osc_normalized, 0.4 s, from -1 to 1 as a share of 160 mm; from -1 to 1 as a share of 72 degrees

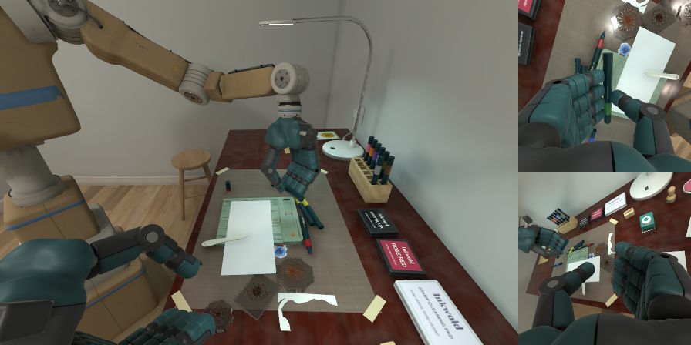R 715 144 205, 21 80 -56, 61 -56 -56, 36, tips 0 -33 180, 43 29 183, 14 29 183, -14 29 183, -43 29 183. L 576 523 126, 18 -17 -97, -38 -92 9, 9, tips 0 24 179, 43 -11 183, 14 -11 183, -14 -11 183, -43 -11 183. Camera 909 108 485, -63 58 -52, 69 73 -2

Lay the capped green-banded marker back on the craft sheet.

[0.000, -0.001, 0.000, 0.000, 0.000, 0.000, 0.54, 0.000, 0.000, 0.000, 0.000, 0.000, 0.000, 0.000, 0.000, 0.000, 0.000, 0.000, 0.000, 0.000, 0.000, 0.000, -0.301, 0.594, -0.162, 0.092, 0.082, -0.030, 1.00, 0.000, 0.000, 0.000, 0.000, 0.000, 0.000, 0.000, 0.000, 0.000, 0.000, 0.000, 0.000, 0.000, 0.000, 0.000]
